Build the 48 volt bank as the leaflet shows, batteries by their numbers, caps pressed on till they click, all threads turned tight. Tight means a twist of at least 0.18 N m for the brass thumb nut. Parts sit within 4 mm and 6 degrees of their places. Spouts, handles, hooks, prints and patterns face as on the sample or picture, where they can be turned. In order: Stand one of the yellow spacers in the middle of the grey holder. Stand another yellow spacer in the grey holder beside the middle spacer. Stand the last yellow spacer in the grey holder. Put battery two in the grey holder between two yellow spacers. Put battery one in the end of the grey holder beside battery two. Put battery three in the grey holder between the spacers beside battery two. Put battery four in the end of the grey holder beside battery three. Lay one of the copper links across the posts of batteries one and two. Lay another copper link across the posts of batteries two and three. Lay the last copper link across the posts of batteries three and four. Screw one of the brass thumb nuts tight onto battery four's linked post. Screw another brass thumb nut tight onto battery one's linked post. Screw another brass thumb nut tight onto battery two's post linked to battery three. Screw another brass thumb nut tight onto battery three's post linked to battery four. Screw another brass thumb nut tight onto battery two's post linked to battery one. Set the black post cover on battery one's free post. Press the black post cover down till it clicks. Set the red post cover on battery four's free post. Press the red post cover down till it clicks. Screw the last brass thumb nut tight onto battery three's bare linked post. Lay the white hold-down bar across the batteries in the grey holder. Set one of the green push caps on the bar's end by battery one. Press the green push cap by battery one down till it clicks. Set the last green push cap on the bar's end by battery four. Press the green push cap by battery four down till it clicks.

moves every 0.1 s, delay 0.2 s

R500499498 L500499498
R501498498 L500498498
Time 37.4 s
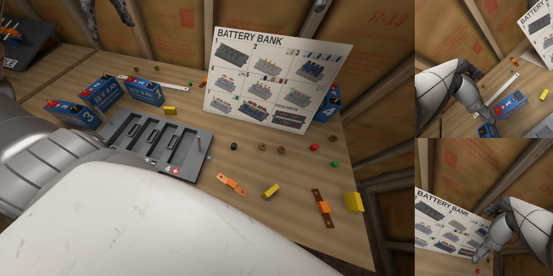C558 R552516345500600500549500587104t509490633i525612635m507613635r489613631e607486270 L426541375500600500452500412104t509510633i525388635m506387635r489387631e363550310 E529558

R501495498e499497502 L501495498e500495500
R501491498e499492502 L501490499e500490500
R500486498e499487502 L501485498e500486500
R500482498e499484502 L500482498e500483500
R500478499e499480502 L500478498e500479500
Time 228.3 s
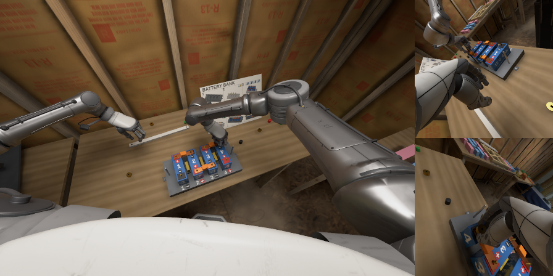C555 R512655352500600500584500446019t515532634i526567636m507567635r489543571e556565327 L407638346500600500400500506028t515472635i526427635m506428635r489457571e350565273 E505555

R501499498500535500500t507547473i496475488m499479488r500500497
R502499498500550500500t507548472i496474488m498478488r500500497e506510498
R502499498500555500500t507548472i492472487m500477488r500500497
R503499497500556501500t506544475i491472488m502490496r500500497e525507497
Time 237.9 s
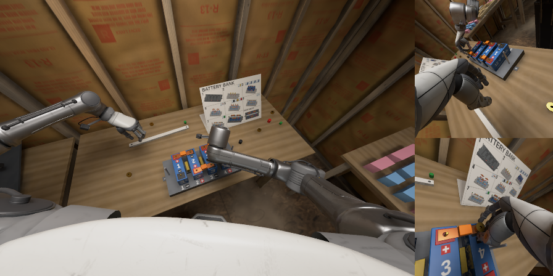C555 R512655352500600500530500595013t516535633i529574636m506553628r489547560e583618288 L407638347500600500400500506028t515472635i526427635m506428635r489457571e350565274 E505555

Rt499493501i498498500m501524508r500499506
Rt499497501i499496499m501518505r500499506
R501498499500499500500i499496499m500504501r500499505
R501493499500493500500t500501500m500496500r500498504
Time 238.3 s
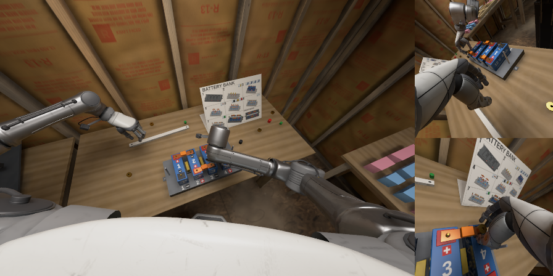C555 R512655352500600500530500595033t515527634i526575636m507578636r489545567e583618288 L407638346500600500400500506028t515472635i526427635m506428635r489457571e350565274 E505555

R501487499500485500500m500493499
R501489499500470500500e533479508
R501494499500455500500m500498500r500500501e547468508
R502498499500446501500e551460509
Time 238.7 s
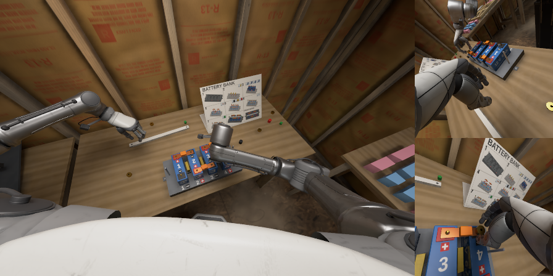C555 R512652352501600500508500600029t515528634i526573635m507574635r489543571e590614290 L407638346500600500400500506028t515472635i526427635m506428635r489457571e350565274 E505555

R502499499500444501500
R501499499500444501500
R500498498499445501500e524435530
R500498499499449502500
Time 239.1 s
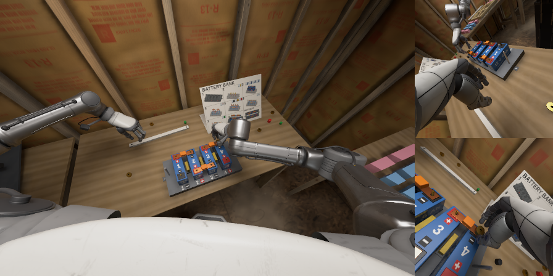C555 R511652352502600500435501576029t515528634i526573635m507573636r489543571e607596295 L407638346500600500400500506028t515472635i526427635m506428635r489457571e350565274 E505555

R501498500499454502500
R502498501499457501500e484435538
R503497501499459500500e475455532
R501497500499459500500e475490518
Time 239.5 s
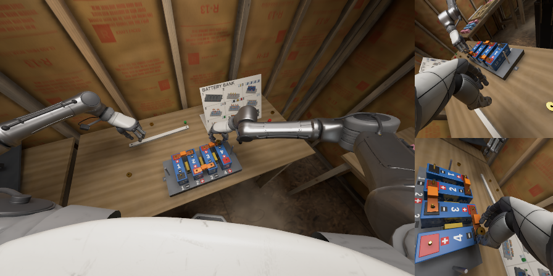C555 R512652352501600500402501517029t515528634i526573635m507573636r489543572e608569310 L407639346500600500400500506028t515472635i526427635m506428635r489457571e350565273 E505555

R500498498499456500500
R500498497499450501500
R499498498499445500500
R499498498499444500500
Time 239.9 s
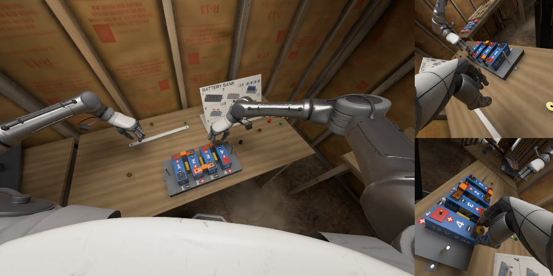C555 R512652352500600501410501456029t515528634i526573635m507573636r489543572e597568316 L407639346500600500400500506028t515472635i526427635m506428635r489457571e350565273 E505555

R499499498499444499500e441502519
R500499498499444498500
R500498498499444498500e441492514
R501498498500444499500
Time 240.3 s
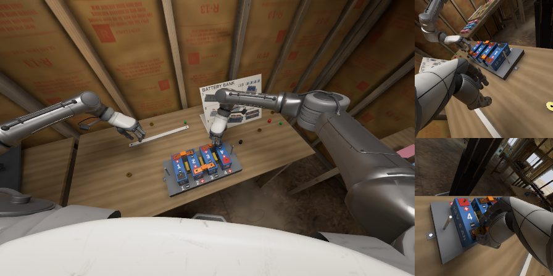C555 R512652352499600500470500405029t515528634i526573635m507573636r489543572e577569323 L407639346500600500400500506028t515472635i526427635m506428635r489457571e350565273 E505555

R501499498500444499500e455492507
R501499498500444498500
R501499499501444498500
R501499499501444499500e482491503
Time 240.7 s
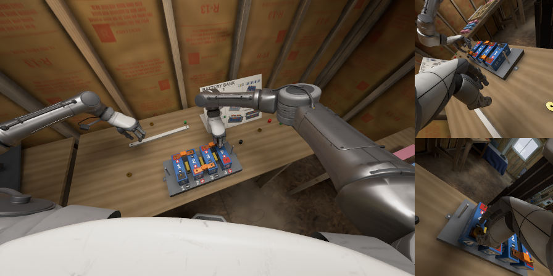C555 R512652352499600500538500408029t515528634i526573635m507573636r489543572e564567326 L407638346500600500400500506028t515472635i526427635m506428635r489457571e350565273 E505555

R500502498500452499500
R500507498500465499500
R501510498501480499500t500503500i500498500m500496500
R501507499501491500500t501504500i500496500m500495499
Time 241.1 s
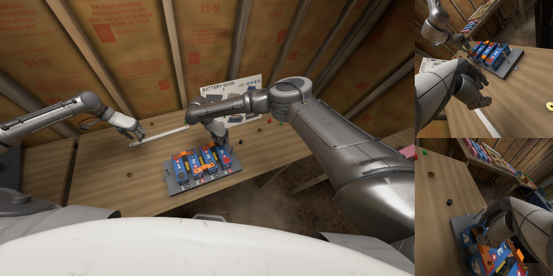C555 R512652352500600499590500456029t515528634i526573635m507573636r489543572e557563327 L408638346500600500400500506028t515472635i526427635m506428635r489457571e350565273 E505555

Rm500495500
Rt500498500i500496500m500495500
Ri500496500
Rt500499500i500498500m500499500
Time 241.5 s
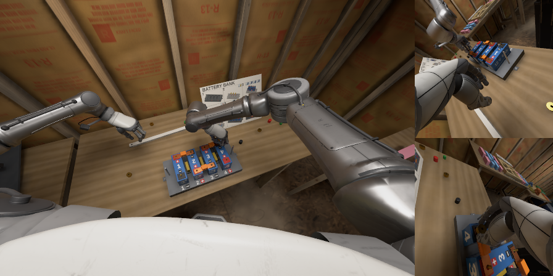C555 R512655352500600500595500468021t515531634i526569635m507568635r489543572e556564327 L407638346500600500400500506028t515472635i526427635m506428635r489457571e350565273 E505555

R501499499500513500500t502521494i499492497m500492496r500500498
R501499499500534500500t505541482i497483493m499482490r500500497
R501500499500550500500t506546476i497479491m499479488r500500497e499511497
R501499499500556500500t507548473i496476490m498477487r500500497
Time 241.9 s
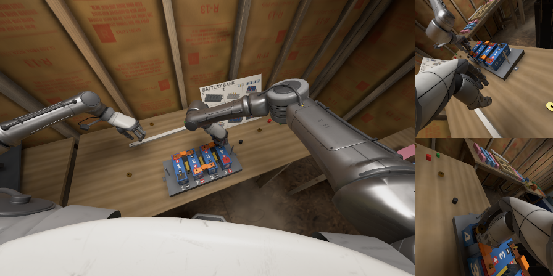C555 R512655352500600500590500456017t516533634i526567635m507565635r489543571e556564327 L407638346500600500400500506028t515472635i526427635m506428635r489457571e350565274 E505555

R502499498500557501500t507548471i495475488m499477487r500500497
R503499498500556501500t506545473i494473488m500482490r500500497e523508497
R504499498500556501500t505540478i498476490m499487492r500500497
R505499497500557500500t504535482i506480493m500497499r500501497
